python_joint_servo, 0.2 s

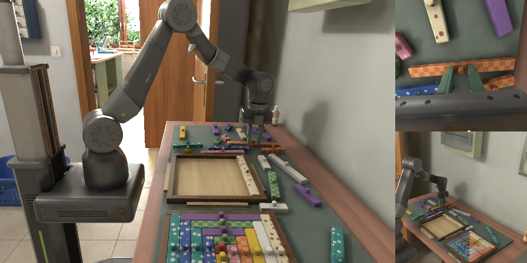R joints -21 42 75 0 63 114, 599 134 44, 0 0 -100, 100 -6 0, 26. Torso joints 501. Base. Camera 326 -776 427, 5 93 -36, 100 -4 4
arm.servo_j([-0.362, 0.737, 1.308, -0.004, 1.095, 1.994])
arm.gripper.move(0.026)
torso.move(0.501)
base.move(0.000, 0.000, 0.000)

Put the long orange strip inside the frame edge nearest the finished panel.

arm.gripper.move(0.009)
